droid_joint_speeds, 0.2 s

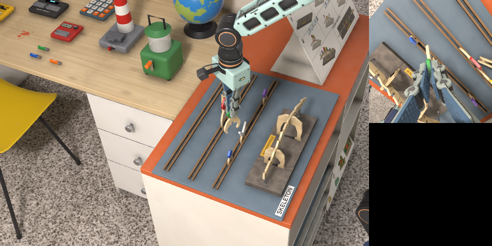R joints 2 36 12 93 -9 52 -48, 561 60 184, 1 0 -100, 88 -48 0, 5. Torso joints 366. Base. Camera 106 1025 1277, 37 -58 -73, -88 -46 -9

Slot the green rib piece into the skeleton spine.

[-0.08, -0.27, -0.14, 0.35, 0.15, -0.09, 0.62, 1.00, 0.000, 0.000, 0.000, 0.00]
